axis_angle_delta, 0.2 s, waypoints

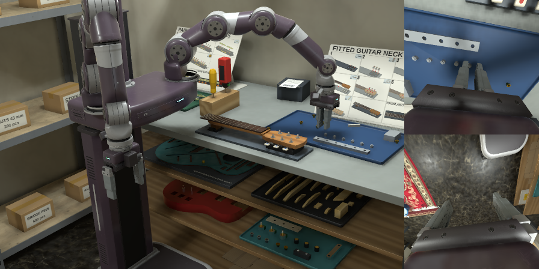R 301 -337 87, 0 0 -100, 0 100 0, 94. L 509 452 55, 0 -1 -100, -100 7 0, 18. Base. Camera 1298 -1159 767, -60 70 -39, 77 63 -5

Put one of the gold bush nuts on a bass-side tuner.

right position: 0.0 0.0 0.0
left position: 0.6 1.3 -1.6; rotation: 0.33 -0.22 0.92 1.6
base: 0.0 0.0 0.0
